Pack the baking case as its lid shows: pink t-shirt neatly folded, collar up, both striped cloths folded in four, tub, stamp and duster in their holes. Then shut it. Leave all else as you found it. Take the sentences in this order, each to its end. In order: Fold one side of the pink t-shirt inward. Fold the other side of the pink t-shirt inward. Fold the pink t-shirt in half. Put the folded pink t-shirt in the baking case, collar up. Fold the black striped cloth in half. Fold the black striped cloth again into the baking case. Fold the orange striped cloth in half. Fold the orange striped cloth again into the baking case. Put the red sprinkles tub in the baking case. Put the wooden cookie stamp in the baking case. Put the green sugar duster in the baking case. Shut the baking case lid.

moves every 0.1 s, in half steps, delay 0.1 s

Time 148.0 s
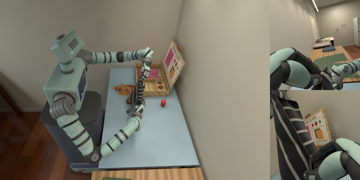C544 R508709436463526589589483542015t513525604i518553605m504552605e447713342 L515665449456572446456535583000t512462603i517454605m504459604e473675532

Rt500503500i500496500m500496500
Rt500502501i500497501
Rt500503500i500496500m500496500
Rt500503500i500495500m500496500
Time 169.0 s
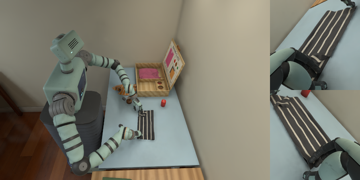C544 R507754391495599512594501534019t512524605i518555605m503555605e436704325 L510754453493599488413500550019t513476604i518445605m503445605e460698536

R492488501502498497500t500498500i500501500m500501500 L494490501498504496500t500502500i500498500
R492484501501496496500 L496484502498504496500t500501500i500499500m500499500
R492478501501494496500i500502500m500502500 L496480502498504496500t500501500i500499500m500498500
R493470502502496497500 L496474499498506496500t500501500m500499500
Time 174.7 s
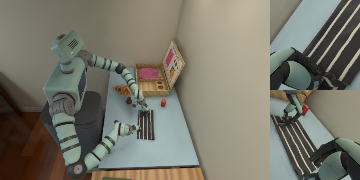C544 R504736392502599517590491542026t512520605i518558605m503559605e435695318 L523754445479598500405479525000t513464602i517454604m503454603e473692514

L499496502
Lt501490496m500503499
hold
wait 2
Li499506497
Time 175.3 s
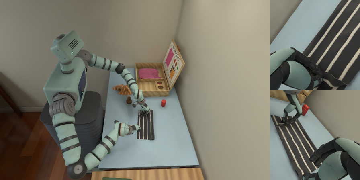C544 R504736392502599517590491542026t512520605i518558605m503559605e435695318 L523754445479598500405479525000t512462602i518458603m503454604e473692514

Lm501503499
hold
L498494503498504499500
L495490506497512498500
L494488508496518495500
L491484508493524492500
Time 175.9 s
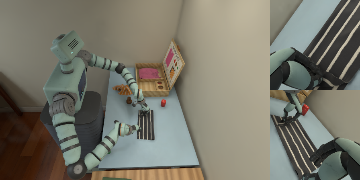C544 R504736392502599517590491542026t512520605i518558605m503559605e435695318 L523754445480598500406480529000t512462602i518457604m504454604e473692516

L493482510493526492500
L493482510493526492500
L493484510492524494500
L494486508494520495500
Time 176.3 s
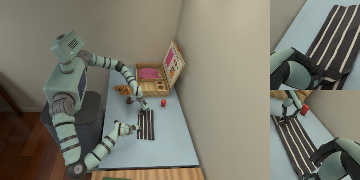C544 R504736392502599517590491542026t512520605i518558605m503559605e435695318 L522751447485599499413488547000t512462602i518457604m504454604e471691522

L495490506497514498500
L496494502498506499500
hold
hold
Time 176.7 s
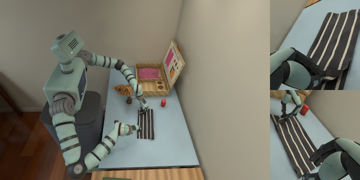C544 R504736392502599517590491542026t512520605i518558605m503559605e435695318 L521749448488599498418491557000t512462602i518457604m504454604e470691525

L496498505498506499500
L494498508498512496500
L494498511496516495500
L493500512495520494500
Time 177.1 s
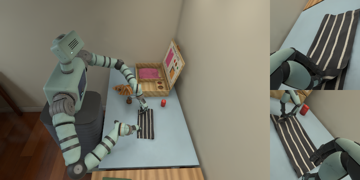C544 R504736392502599517590491542026t512520605i518558605m503559605e435695318 L521749448490599497422493562000t512462602i518457604m504454604e470691527

L490504513494520495500
L490506513494520495500
L490506513495522496500
L491508516498522499500e498492509
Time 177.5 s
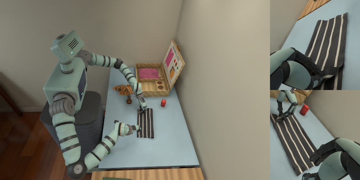C544 R504736392502599517590491542026t512520605i518558605m503559605e435695318 L519751451493600494432499574000t512462602i518457604m504454604e468691531

L490510513498518499500e501492506
L493508510498514499500e499498502
L495504506
hold
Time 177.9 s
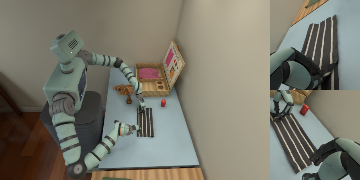C544 R504736392502599517590491542026t512520605i518558605m503559605e435695318 L518753453493600494442501582000t512462602i518457603m504454604e467690533

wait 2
L497498500t502493497i499505498m500503499
L496500502t501499500i499500500m499500500
L496500502t501512502i501490502m500492501
Lt501515502i501487501m500490501
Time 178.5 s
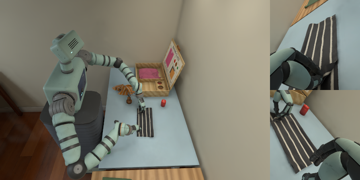C544 R504736392502599517590491542026t512520605i518558605m503559605e435695318 L518753453493600494442500582000t512463602i518457604m504454604e467690533

Lt501515502i500489501m500490501
Lt500508501m500495500
Lm500498500
L497498500t500502500i500498500m500499500
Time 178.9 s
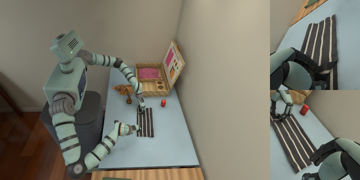C544 R504736392502599517590491542026t512520605i518558605m503559605e435695318 L518754453493600494442500582020t513477604i518445605m503444605e467691533

L497498500501502498500i500498500m500499500
Lt500502500i500497500m500498500
L499498502500500500500
L498498503
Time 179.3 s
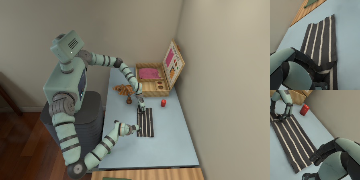C544 R504736392502599517590491542026t512520605i518558605m503559605e435695318 L518754453493600495443500582024t513479604i518442605m503442605e467691533

L495498504t500501500m500499500
L494498505
L491498508
L489496511
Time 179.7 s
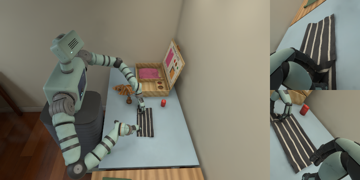C544 R504736392502599517590491542026t512520605i518558605m503559605e435695318 L517754454493600495443500582026t513480604i518441605m503441605e466691533

L486496515
L486496515
L486496515
L486498515
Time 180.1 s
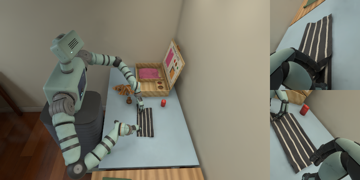C544 R504736392502599517590491542026t512520605i518558605m503559605e435695318 L514754457493600495443500582026t513480604i518441605m503441605e465690536

L485496516
L487494517
L486492515
L489492511
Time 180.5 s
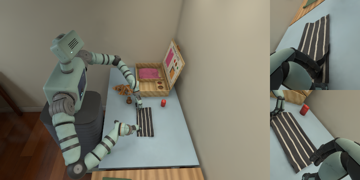C544 R504736392502599517590491542026t512520605i518558605m503559605e435695318 L512753461493600495443500582026t513480604i518441605m503441605e462690540

L494490505501504498500
L497486500502510497500t500501500m500499500
L497480498504512495500
L498474496504512495500i500499500
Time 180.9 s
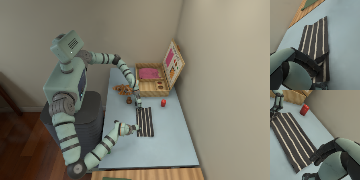C544 R504736392502599517590491542026t512520605i518558605m503559605e435695318 L511751461495600496447500585027t513480604i518441605m503441605e462688542

L499470492504512495500
L501466488504510495500t500501500
L504462485504510495500
L503462482502512497500
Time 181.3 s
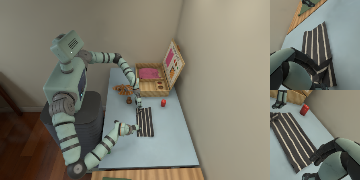C544 R504736392502599517590491542026t512520605i518558605m503559605e435695318 L511745460499600500454499589028t513481604i518440605m503440605e464685541

L501476488501508498500
hold
L497496500
L497496500
L500496500t500501500i500499500m500499500
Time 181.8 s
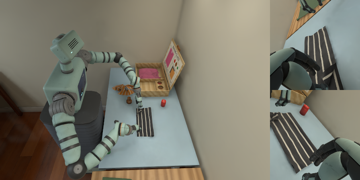C544 R504736392502599517590491542026t512520605i518558605m503559605e435695318 L512741457500600501458499591029t513481604i518440605m503440605e466682540

L506498489506496502500
L511498479511494506500t500502500i500498500m500498500
L515496474512494507500
L516498472515494507500t500502500i500498500m500498500
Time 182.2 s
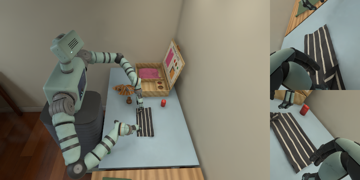C544 R504736392502599517590491542026t512520605i518558605m503559605e435695318 L514741454497600506455493589031t512482604i518439605m503439605e469681536

L514498475517492508500
L510498477517492508500t500502500i500498500m500498500
L507500480517492508500
L507500485517492508500
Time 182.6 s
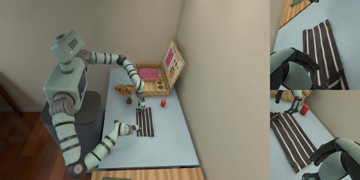C544 R504736392502599517590491542026t512520605i518558605m503559605e435695318 L517741449489598518452479585035t512484604i518437605m503437605e475678525

L503504490512494507500
L498510496509496504500
L494522501
L492530501500498500500
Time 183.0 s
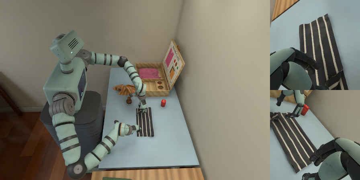C544 R504736392502599517590491542026t512520605i518558605m503559605e435695318 L518744447484595526449469581036t512485604i518436605m503436605e478677517

L492530501
L490526503
L492520507
L494512508
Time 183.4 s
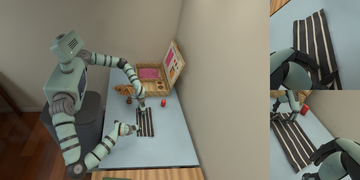C544 R504736392502599517590491542026t512520605i518558605m503559605e435695318 L516751447483595526449469580036t512485604i518436605m503436605e477681516

L494504511
L491500511
L490498513
L492496514
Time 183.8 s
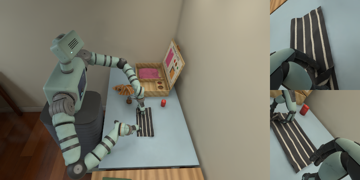C544 R504736392502599517590491542026t512520605i518558605m503559605e435695318 L515752449484595526449469580036t512485604i518436605m503436605e476682518

L492496514
L492498514
L492498514
L491496511
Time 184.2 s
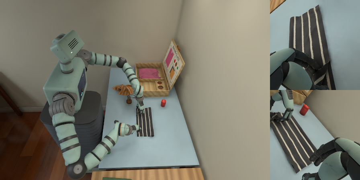C544 R504736392502599517590491542026t512520605i518558605m503559605e435695318 L514752452484595526449469580036t512485604i518436605m503436605e476682521

L494496508
hold
hold
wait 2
L498494503
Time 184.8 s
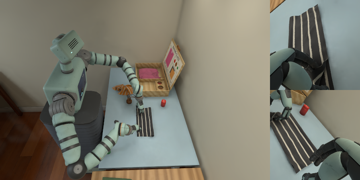C544 R504736392502599517590491542026t512520605i518558605m503559605e435695318 L513752453484595526449469580036t512485604i518436605m503436605e475682523

L496490505
L495486506500502500500
L495486506
L494486508
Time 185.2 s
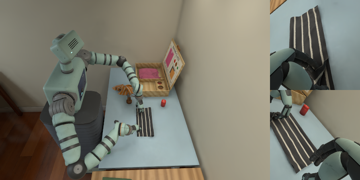C544 R504736392502599517590491542026t512520605i518558605m503559605e435695318 L513750454484595526450469581036t512485604i518436605m503436605e475681524

L493484510
L493486510
L491490508
L489492511
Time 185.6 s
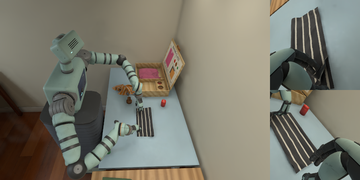C544 R504736392502599517590491542026t512520605i518558605m503559605e435695318 L511748456484595526450469581036t512485604i518436605m503436605e475679526

L489496514
L488498516
L488500516
L489504514
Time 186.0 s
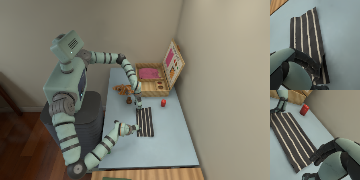C544 R504736392502599517590491542026t512520605i518558605m503559605e435695318 L509748459484595526449469581036t512485604i518436605m503436605e474678529

L490506513
L491508511
L491508511
L491506511
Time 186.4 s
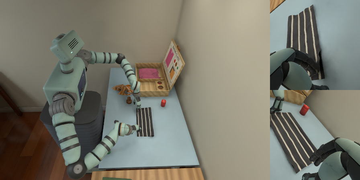C544 R504736392502599517590491542026t512520605i518558605m503559605e435695318 L507750461484595526450469581036t512485604i518436605m503436605e472679532

L493504510
L494502508
L494502505
L495500504
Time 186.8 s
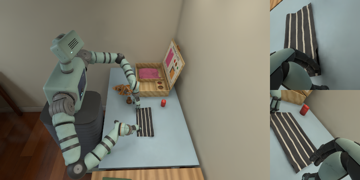C544 R504736392502599517590491542026t512520605i518558605m503559605e435695318 L506751463484595526450469581036t512485604i518436605m503436605e471680533

L498498503
hold
hold
R503494500497494500500 L497492500
R510492500497488500500 L497488500t500499500
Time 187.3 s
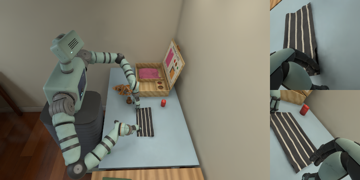C544 R504736392502599517590491542026t512520605i518558605m503559605e435695318 L506752463484595526450469581036t512485604i518436605m503436605e471680534

R514490501497486500500 L500484500i500501500m500501500
R516488499497484500500t501500500m500499500 L500482500m501500500
R517486501497482500500 L498480499t501496500i500503500m500502500
R519486502497480500500t500501500 L498478496t500499500i500502500
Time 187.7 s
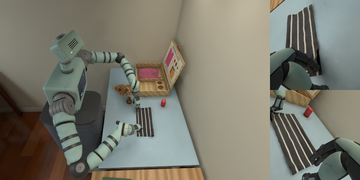C544 R507735392500599514585493552026t512520605i518558605m503559605e439692318 L506749463484595526450469581035t512484604i518437605m503437605e471679534

R522486501497478500500 L498476496t501496500i500503500
R524488501497478500500 L499474494t500500501i500501500m500502500
R528488503496474502500 L501470488496506499500t500500501m500501500
R532486504496470502500i500499500 L502466481492512497500t500501500
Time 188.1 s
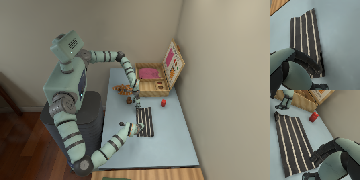C544 R512732392497599512576494565025t512521605i518558605m503558605e444688320 L506744462484595526449469581030t513481604i518440605m503438605e472676534

R535486507498468503500 L503464470491514496500m500501500
R538486509498468503500 L504462455491514496500t500499499i500501500
R540486510497466500500 L507462445491516496500t500499500
R537486511497466500500 L509462439488516496500t500498500i500502500m500502500
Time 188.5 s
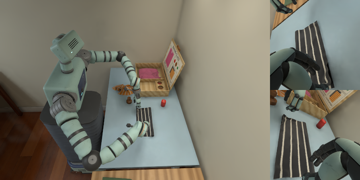C544 R521730393492599508558498582024t512521605i518558605m503558605e454686326 L508737455489597522457476587030t513482604i518440605m503439605e474674531

R534488511498466503500 L507468438488516496500t500496500i500502500m500501500
R530490513497468500500 L506474436489516494500t500499500i500501500m500501500
R521490511496474495500 L505480438490516493500m500501500
R517492508496480489500 L503486440492516491500t500499500m500501500
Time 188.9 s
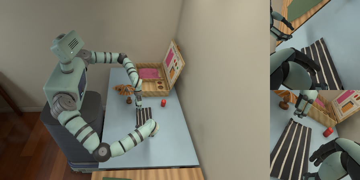C544 R529728396489599505535499594024t512521605i518558605m503558605e464686335 L510730440495599515468484593025t513479604i518442605m503441605e477674523

R514494508497484485500 L503488440492514491500t499500500
R512494507498486483500m500499500 L503490440493514490500t500499500
R510494507497486485500 L503492440494514491500i500501500
R510496507497486485500 L502494441493514492500
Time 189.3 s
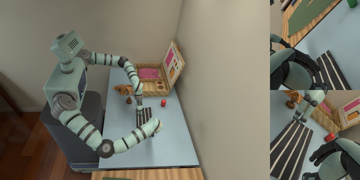C544 R533728397499600501521499598024t512521605i518558605m503558605e467686339 L512728426502600510478491597025t512479605i518442605m503442605e480676512

R508496506498488486500 L503494444493514492500m500501500
R505496506497488488500 L501494446494512491500t500499500m500500501
R502496507497488488500 L499494449494512491500m500501500
R501496506499490489500 L501494453495510494500
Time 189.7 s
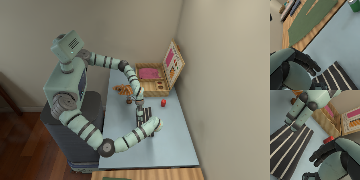C544 R536727398509600500511499599024t512521605i518558605m503557605e468686341 L514728413509599505488496599024t513479605i518442605m503442605e481677501

R499496504497492490500 L502496458496508495500
R499496504499494492500 L500496464496508495500
R498496503499496494500 L499496482
hold
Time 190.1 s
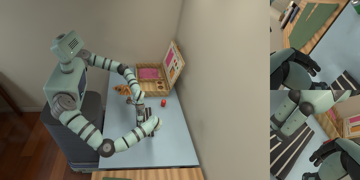C544 R536727399517599500504500600024t512521605i518558605m503557605e467687341 L514727403513599502496499600023t513478605i518443605m503443605e480678492

L498496503498500499500
hold
R499498502 L496498502
R499510502e505514504 L497510500e501518498
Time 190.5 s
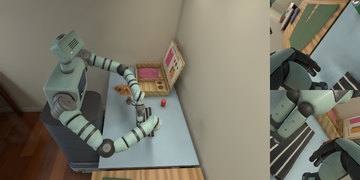C544 R536727399518598499503500600024t512521605i518558605m503557605e467687340 L514727402514599501496500600023t513478605i518443605m503443605e480678492

R499528502500500503500e507536500 L499528502e504546498
R499544502e508552499 L500542503499500502500e507566500
R500550503e508554496 L500548503e507568500
R499544502e508550493 L499544502500500500500e509562502
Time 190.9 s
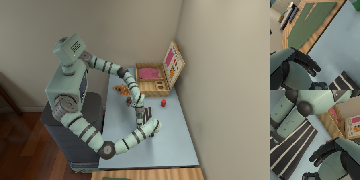C544 R536734399516599500504500600024t512521605i518558605m503557605e468694340 L514734402513599500496500600023t513478605i518443605m503443605e481687492

R497536500e509548492 L496540502e512556501
R496530502e510544490 L496532502e515552504
R496520502e513536487 L496520502e516546505
R496502502500500497500e510520490 L498504503500500497500e513526503
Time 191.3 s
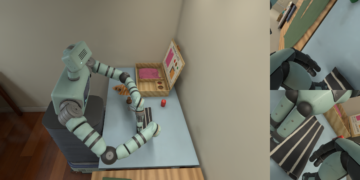C544 R536744399516599499504500600024t512521605i518558605m503557605e469705338 L514744402513599501496500600023t513478605i518443605m503443605e483700493

L499494502e506506499
L494492501e498498496
hold
hold
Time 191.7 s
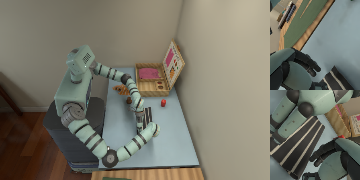C544 R536744399518598499504500600024t512521605i518558605m503557605e470707336 L515745402514599500496500600023t513478605i518443605m503443605e485703494

R499508502t500501500 L500508500
R497514500 L498516496
R494520501 L496520492
R492522501i500499500 L496522492t500499500
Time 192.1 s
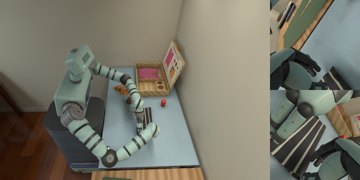C544 R536746399517598499504500600023t512521605i518558605m503557605e470708336 L514747402514599500496500600023t513478605i518443605m503443605e485704493

R492522501 L496522495t500500499i500501500
R493522502 L495522494500500500500t500501500
R494520501 L496520495t500501500
R494516501 L498516496
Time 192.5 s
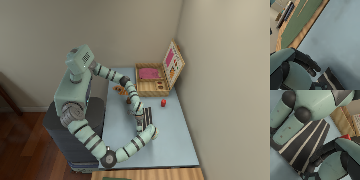C544 R535752399517598499504500600023t513522605i518557605m503557605e468711336 L514752399514599501496500600022t513478604i518443605m503443605e483707491

L497508498
L497500500500500500500t500499500
hold
hold
